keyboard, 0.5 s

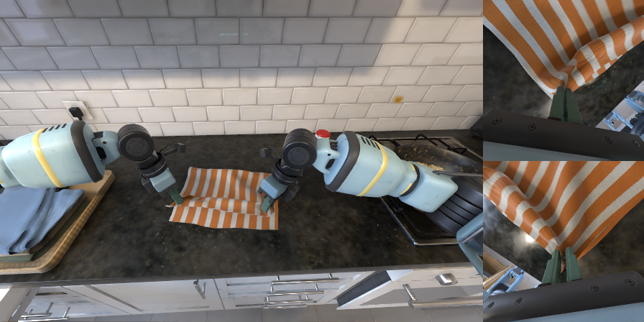R 75 438 294, -25 97 -6, 69 22 69, 10. L -188 437 316, 25 97 -6, 58 -19 -79, 3. Base. Head 0 42. Camera 1411, 0 67 74, 100 0 0

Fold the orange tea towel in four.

R> d5 f12 s14 k4 l1 x5 L> d5 f11 s19 k4 j2 x3
